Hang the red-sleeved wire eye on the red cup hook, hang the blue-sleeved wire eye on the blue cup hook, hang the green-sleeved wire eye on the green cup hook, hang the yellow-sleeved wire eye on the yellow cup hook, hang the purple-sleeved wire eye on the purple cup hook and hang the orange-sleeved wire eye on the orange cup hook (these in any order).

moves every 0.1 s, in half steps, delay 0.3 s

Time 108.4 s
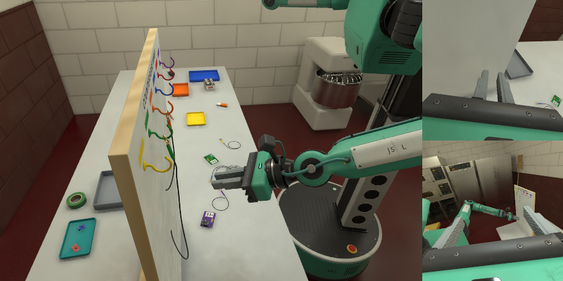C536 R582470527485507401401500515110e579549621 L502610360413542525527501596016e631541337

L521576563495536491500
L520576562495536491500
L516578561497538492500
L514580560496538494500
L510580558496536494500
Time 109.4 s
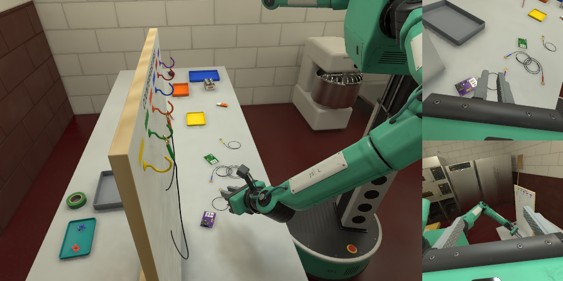C536 R583470527485507401401500515110e579549621 L510654392451555568582500558016e599552346

L502528520498514499500
L504512510
hold
L502496501
hold
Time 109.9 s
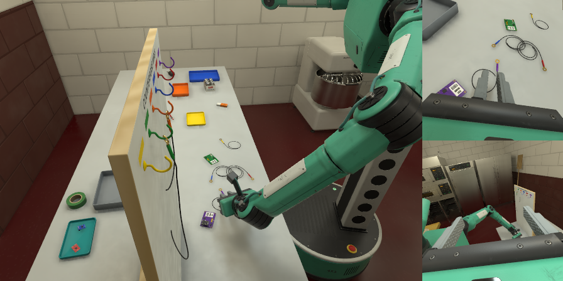C536 R582470527485507401401500515110e579549621 L510668401468558575592500539016e584561356

hold
hold
L502498501
L500498500
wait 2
L503498503
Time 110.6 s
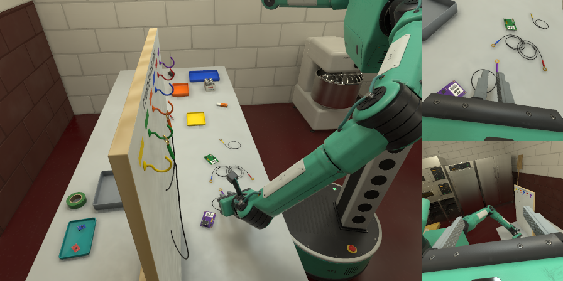C536 R582470527485507401401500515110e579549621 L510668401468558575592500539016e583562356

L502502510
L501508518498498499500
L501516533498494499500
L501522544500492500500
L499526543500492500500
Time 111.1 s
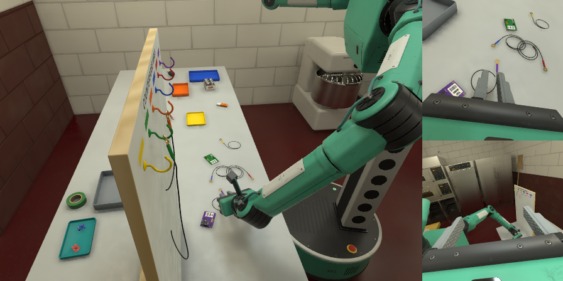C536 R583470527485507401401500515110e579549621 L510669402468558575592500539016e583562357

L497526538500494500500
L495520528500496500500
L495516517
L496510509
L500508504
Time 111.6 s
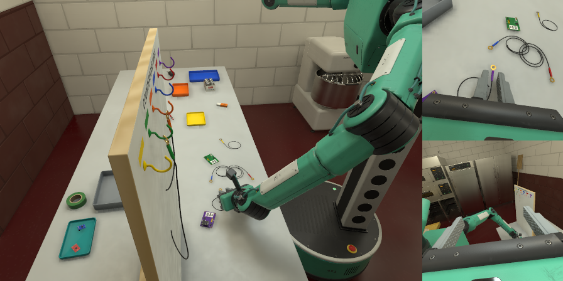C536 R583470527485507401401500515110e579549621 L510676412464559573589500545016e582567359

Le490504509
L503506503500500500484
hold
hold
hold
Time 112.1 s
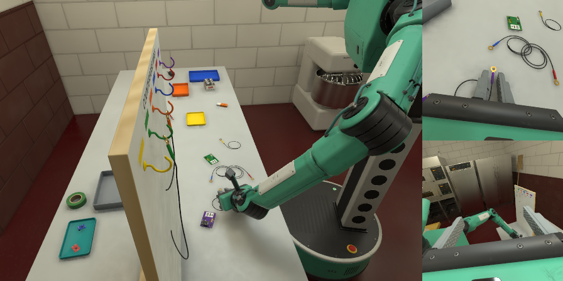C536 R583470527485507401401500515110e579549621 L509678414463558572589500545015e580570361

hold
hold
hold
L505490504499500497500
L503472503498496499500
L496440498499490502500
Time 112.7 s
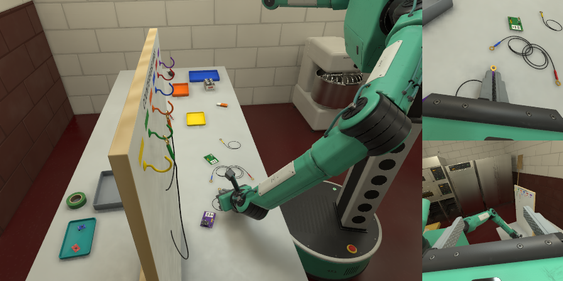C536 R583470527485507401401500515110e579549621 L508678413462558572589501546003e580570361

L498414495501484503500
L497396492503478503500e544440457
L496390490501474503500
L492390488501468503500
L488392486500464504500
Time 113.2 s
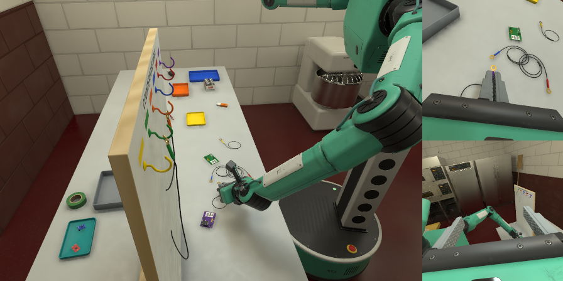C536 R582470527485507401401500515110e579549621 L508667413457558569585501552003e585562355

L488396482499464502500
L485396479499464502500
L480396474498466499500
L479396472499466497500
L474388470497466497500
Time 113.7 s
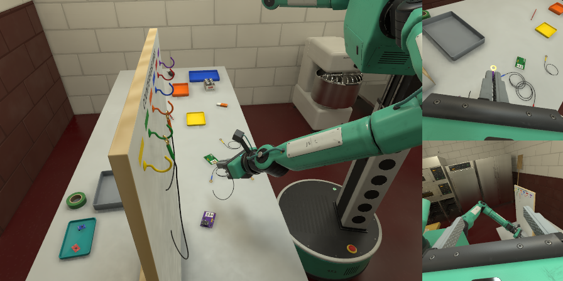C536 R583470527485507401401500515110e579549621 L505638409437557553566502575003e602549344

L479394467497470497500
L481398466498474495500
L486398466499476493500
L490396466499478493500
L493396465499480493500
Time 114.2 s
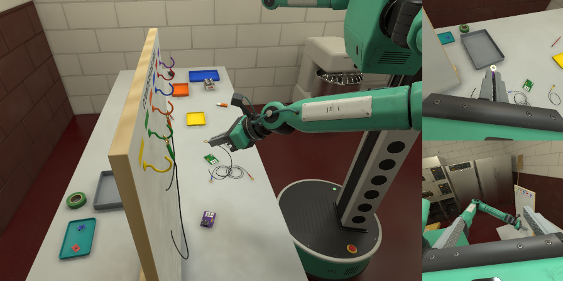C536 R582470527485507401401500515110e579549621 L499610401425559531540503592003e613541340

L499396465499480493500
L505396467497480492500
L508396464497480492500
L511396463499482493500
L513398464499482493500
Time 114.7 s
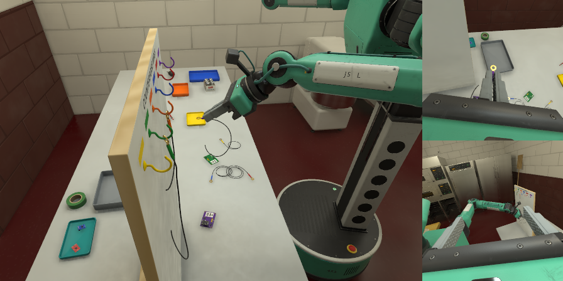C536 R583470527485507401401500515110e579549621 L496583392425564515520501598003e619540339

L512398466499482491500
L506398466499480491500
L497400464499480491500
L479414467501480492500
L464432472501484492500
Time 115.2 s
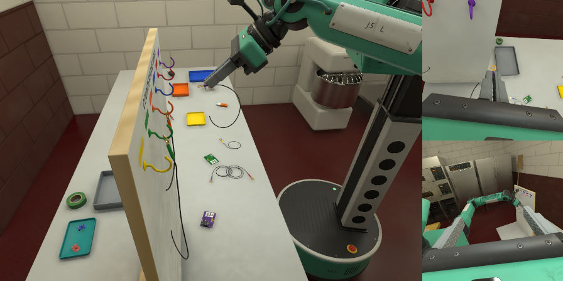C536 R583470527485507401401500515110e579549621 L499558383428569503505501600003e618538339

L462460482500488494500
L471482492
L486494498
hold
hold
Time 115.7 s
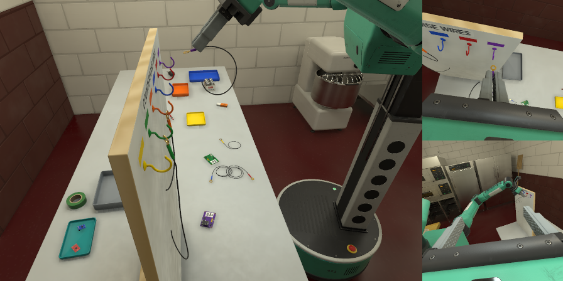C536 R582470527485507401401500515110e579549621 L492536373435576492488500599003e605533343

hold
hold
hold
hold
hold
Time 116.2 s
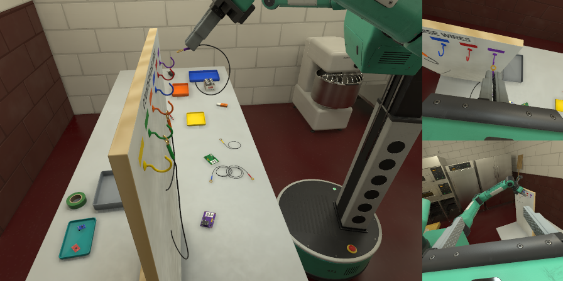C536 R583470527485507401401500515110e579549621 L490536373435576492487500599003e603532343

L505496504
hold
hold
hold
hold
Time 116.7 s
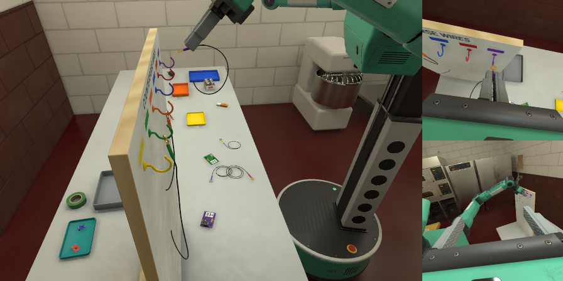C536 R583470527485507401401500515110e579549621 L490536373435576492487500599003e603532344

hold
hold
L496500500
L489502500
L485502500
L487500499
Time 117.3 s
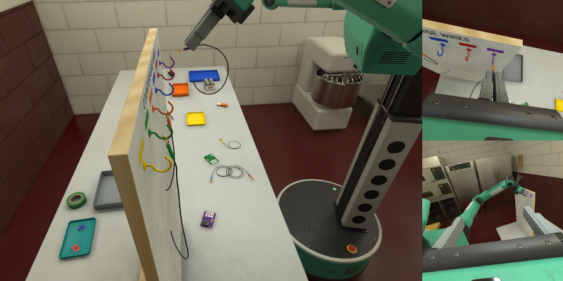C536 R583470527485507401401500515110e579549621 L490536373435576492487500599003e603532344

L492502499
L497502501
L501504503
L503504503
L506504502
